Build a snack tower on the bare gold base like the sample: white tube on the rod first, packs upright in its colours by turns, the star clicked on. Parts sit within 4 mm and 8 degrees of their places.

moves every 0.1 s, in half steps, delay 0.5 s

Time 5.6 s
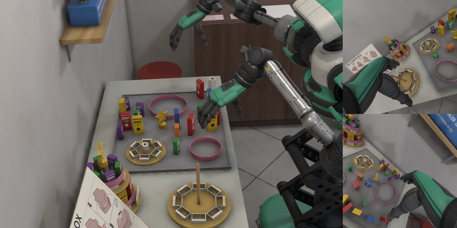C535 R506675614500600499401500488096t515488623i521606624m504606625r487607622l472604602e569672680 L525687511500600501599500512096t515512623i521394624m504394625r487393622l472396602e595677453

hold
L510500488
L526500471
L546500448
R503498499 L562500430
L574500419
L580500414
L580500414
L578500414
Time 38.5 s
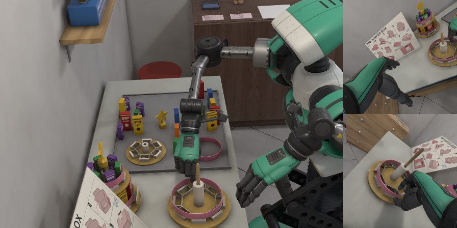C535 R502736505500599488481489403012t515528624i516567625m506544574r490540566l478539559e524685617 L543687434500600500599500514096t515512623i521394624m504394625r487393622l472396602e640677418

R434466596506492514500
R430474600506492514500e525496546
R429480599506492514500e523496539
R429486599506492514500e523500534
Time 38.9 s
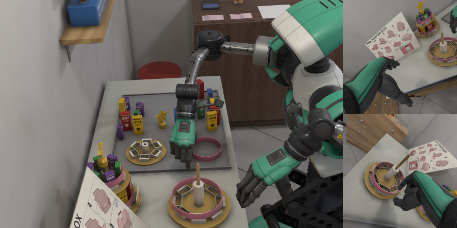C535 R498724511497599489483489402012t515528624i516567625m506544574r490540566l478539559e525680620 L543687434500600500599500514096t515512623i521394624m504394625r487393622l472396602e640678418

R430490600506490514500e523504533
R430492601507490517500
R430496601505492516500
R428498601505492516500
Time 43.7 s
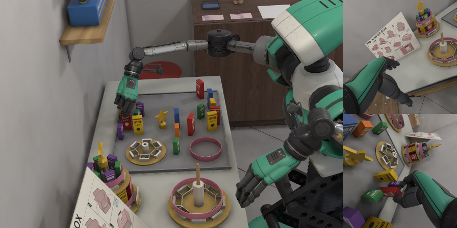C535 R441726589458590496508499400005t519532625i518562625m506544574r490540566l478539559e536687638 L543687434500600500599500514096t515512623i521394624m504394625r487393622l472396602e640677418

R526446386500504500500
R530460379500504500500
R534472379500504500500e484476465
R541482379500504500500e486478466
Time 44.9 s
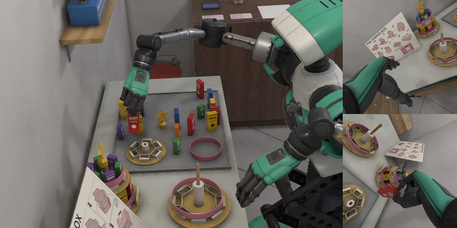C535 R458692534458591499502499400005t519532625i518562625m506544574r490540566l478539559e527669622 L543687434500600500599500514096t515512623i521394624m504394625r487393622l472396602e640677418

R575516396e497478432
R576520398498504499500e500478429
R580526402498504499500e502486427
R582536407500504500500e505490424
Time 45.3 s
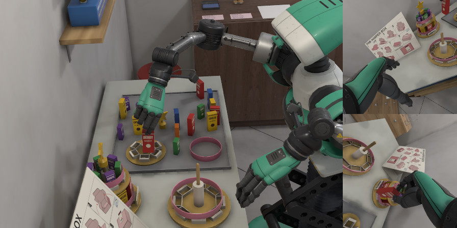C535 R471693510458591500499499400005t519532625i518562625m506544574r490540566l478539559e524665610 L543687434500600500599500514096t515512623i521394624m504394625r487393622l472396602e640677418

R579538412500504500500
R566558431
R547570452498502499500
R524570476
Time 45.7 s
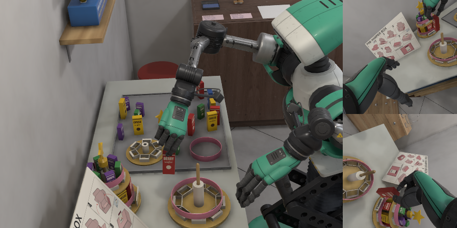C535 R487697488458591501495499400005t519532625i518562625m506544574r490540566l478539559e523660596 L543688434500600500599500514096t515512623i521394624m504394625r487393622l472396602e640677418

R509560492e497518489
R502534501
R501512503
hold
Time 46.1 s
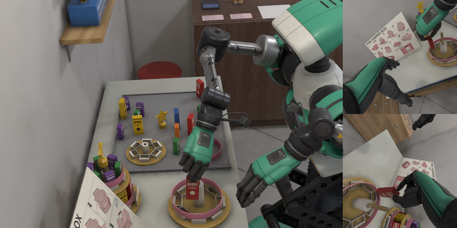C535 R502708471459591503493500400005t519532625i518562625m506544574r490540566l478539559e525660580 L543687434500600500599500514096t515512623i521394624m504394625r487393622l472396602e640677418

hold
hold
R499498504504500495500
R500496506506500489500
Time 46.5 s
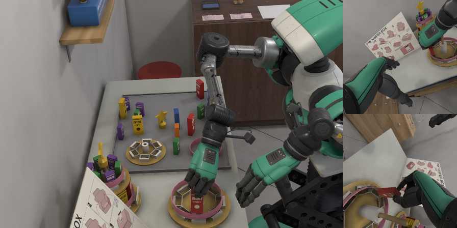C535 R504718470458591502492499400005t519532625i518561624m506544574r490540566l478539559e524664577 L543687434500600500599500514096t515512623i521394624m504394625r487393622l472396602e640677418

R501496504
R501496503
R502504501
R501514498
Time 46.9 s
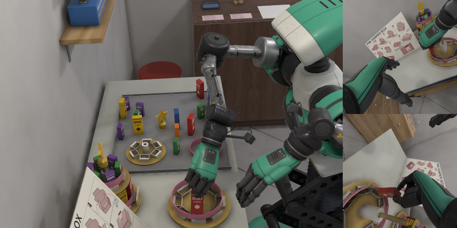C535 R504718470459591503492499400005t518532625i518561624m506544574r490540566l478539559e524664577 L543687434500600500599500514096t515512623i521394624m504394625r487393622l472396602e640677418

R500518494
R499516489
R501510492
R499506497
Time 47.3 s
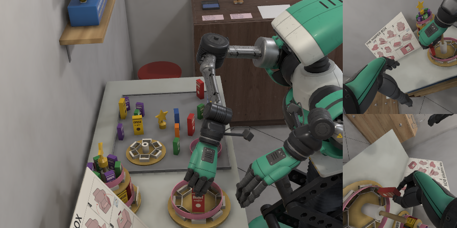C535 R504717471463593505492502400006t519532625i518561624m506544574r490540566l478539559e524664577 L543687434500600500599500514096t515512623i521394624m504394625r487393622l472396602e640677418

R499504502
R501506504
R501506504
R499506502
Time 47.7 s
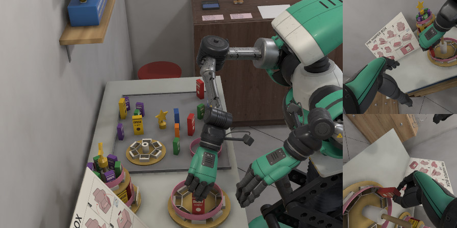C535 R504721469463593505492502400006t519532625i518561624m506544574r490540566l478539559e524666575 L543687434500600500599500514096t515512623i521394624m504394625r487393622l472396602e640677418

R500512500
R500516500
R502518501
R502518501
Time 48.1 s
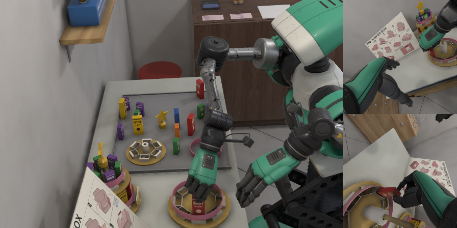C535 R504722469463593505492502400006t519532625i518561624m506544574r490540566l478539559e524667575 L543687434500600500599500514096t515512623i521394624m504394625r487393622l472396602e640677418

R500514500
hold
hold
hold
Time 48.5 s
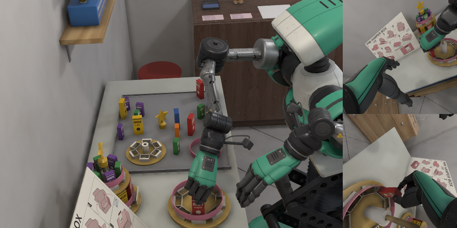C535 R504724469463593504492502400005t519532625i518561624m506544574r490540566l478539559e524668575 L543687434500600500599500514096t515512623i521394624m504394625r487393622l472396602e640677418

R500496500
R500488500
R500480500
R499474502
R499470502e504480501
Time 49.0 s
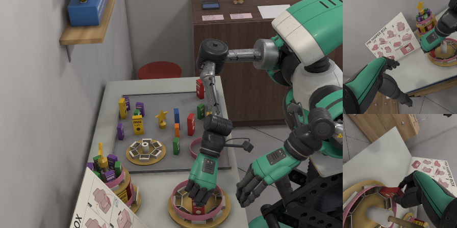C535 R504726469463593504492502400005t519532625i518561624m506544574r490540566l478539559e524669575 L543687434500600500599500514096t515512623i521394624m504394625r487393622l472396602e640677418

R500470500
R501480498
hold
hold
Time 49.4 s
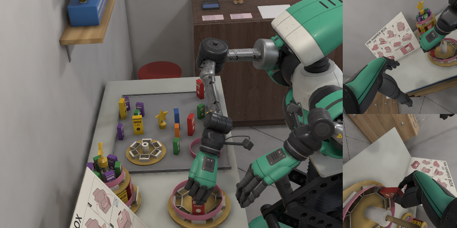C535 R504724469463593505492502400006t519532625i518561624m506544574r490540566l478539559e524668575 L543687434500600500599500514096t515512623i521394624m504394625r487393622l472396602e640677418

hold
hold
hold
R501500503
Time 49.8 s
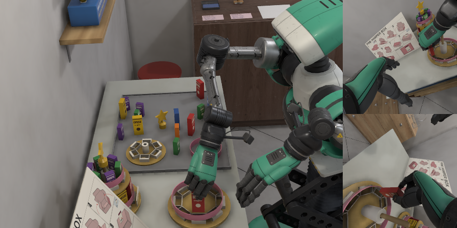C535 R504719469463593505492502400006t519532625i518561624m506544574r490540566l478539559e524665576 L543687434500600500599500514096t515512623i521394624m504394625r487393622l472396602e640677418

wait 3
R502502501504498501500
R503504499504496501500
R503510499
R502518501
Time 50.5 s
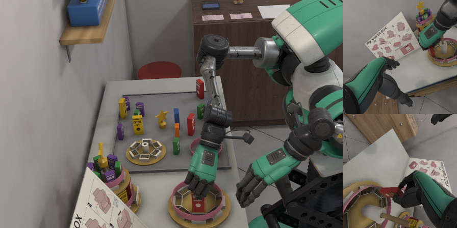C535 R504719470463593505492502400006t519532625i518561624m506544574r490540566l478539559e524665576 L543687434500600500599500514096t515512623i521394624m504394625r487393622l472396602e640677418

R500522500501500503500
R500520500
R500516500500500500500
R502514501
R500516500
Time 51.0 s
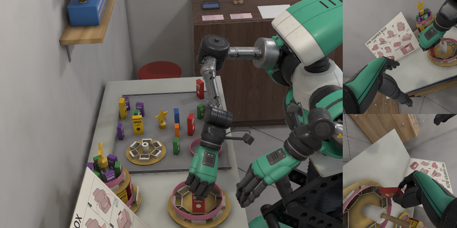C535 R504720469462592506494503400006t519532625i518561624m506544574r490540566l478539559e524666575 L543687434500600500599500514096t515512623i521394624m504394625r487393622l472396602e640677418

R500518500
R500518500
R502518501
R502512501
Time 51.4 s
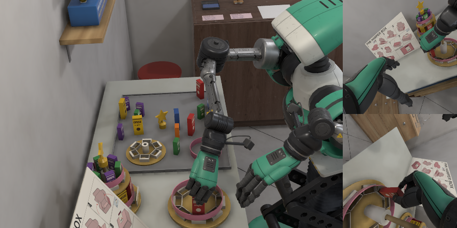C535 R504725469461592506494504400006t519532625i518561624m506544574r490540566l478539559e524667575 L543687434500600500599500514096t515512623i521394624m504394625r487393622l472396602e640677418

hold
hold
R500496500
R500488500
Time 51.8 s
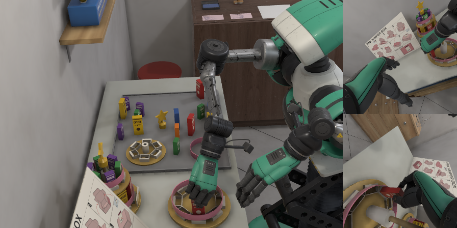C535 R504728469461592506494504400005t518532625i518561624m506544574r490540566l478539559e524669574 L543687434500600500599500514096t515512623i521394624m504394625r487393622l472396602e640677418

R500478500
R500470500
R499468502e503480503
R499470502
R500480500
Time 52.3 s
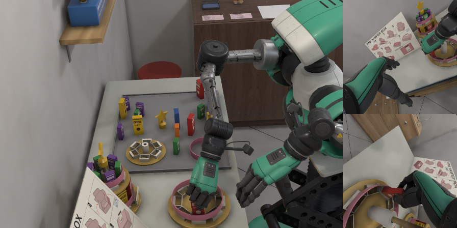C535 R504729469462592506494504400006t518532625i518561624m506544574r490540566l478539559e524670574 L543687434500600500599500514096t515512623i521394624m504394625r487393622l472396602e640677418

hold
hold
hold
R506502500501498511500
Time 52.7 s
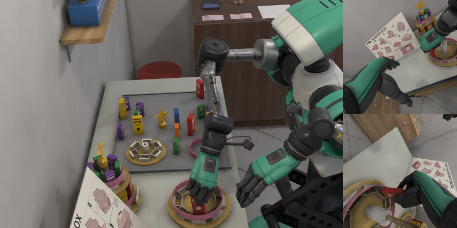C535 R504724470462592506494504400006t519532625i518561624m506544574r490540566l478539559e524667575 L543687434500600500599500514096t515512623i521394624m504394625r487393622l472396602e640677418

R511504499502498520500e502498494
R509504499501498517500e499508497
R504504501e496516499
R499510502
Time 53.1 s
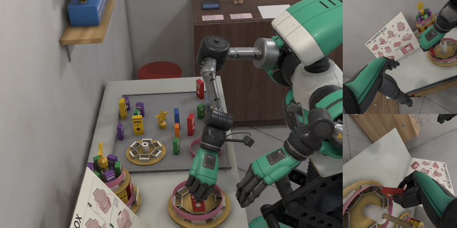C535 R504722469462592506494504400006t519532625i518561624m506544574r490540566l478539559e524666575 L543687434500600500599500514096t515512623i521394624m504394625r487393622l472396602e640677418

R500516500
R500520500
R500520500e496524499
R500518500e495528503
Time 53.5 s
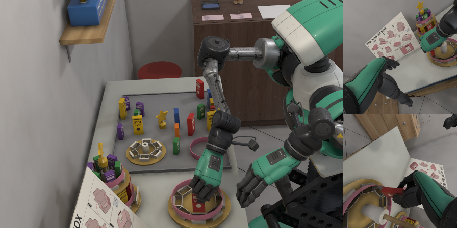C535 R505722469453588506495504400006t519532625i518561624m506544574r490540566l478539559e524666574 L543687434500600500599500514096t515512623i521394624m504394625r487393622l472396602e640677418

R500516500e496526501
R500516500e498518499
R500516500
R502516501
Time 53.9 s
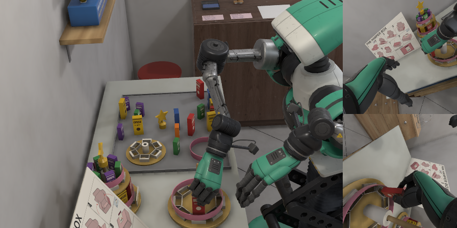C535 R505726469452588506495504400006t519532625i518561624m506544574r490540566l478539559e524669574 L543687434500600500599500514096t515512623i521394624m504394625r487393622l472396602e640677418

R502516501
R500510500
hold
hold
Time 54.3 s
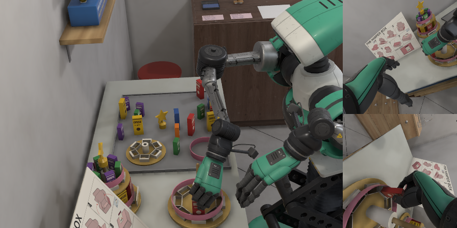C535 R505729469453588506495504400006t519532625i518561624m506544574r490540566l478539559e523674574 L543687434500600500599500514096t515512623i521394624m504394625r487393622l472396602e640678417

hold
Rt500501500i500498500
Rt499500500i500499500
Rt500499500i500501500
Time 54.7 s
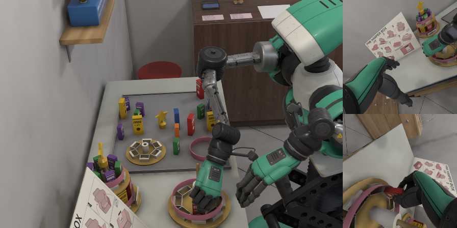C535 R505732469453588506495504400006t519532625i518561624m506544574r490540566l478539559e523676574 L543687434500600500599500514096t515512623i521394624m504394625r487393622l472396602e640677418

Rt500499500i500502500
Rt500498500i500503500
Rt500497500i500503500
Rt499489499i499510500
Rt498489499i498511501
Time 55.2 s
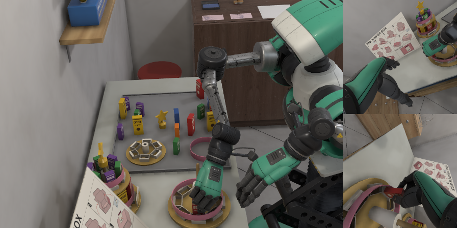C535 R505732469453588506495504400006t519531626i518562625m506544574r490540566l478539559e523676574 L543687434500600500599500514096t515512623i521394624m504394625r487393622l472396602e640677418

Rt498492499
Rt498497499i498503500
Rt498499500
hold
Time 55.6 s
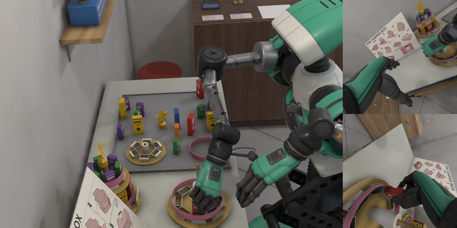C535 R505732469453588506495504400010t518529626i518564625m506544574r490540566l478539559e523676574 L543687434500600500599500514096t515512623i521394624m504394625r487393622l472396602e640677418

hold
R502498501
R501496503
R499494502
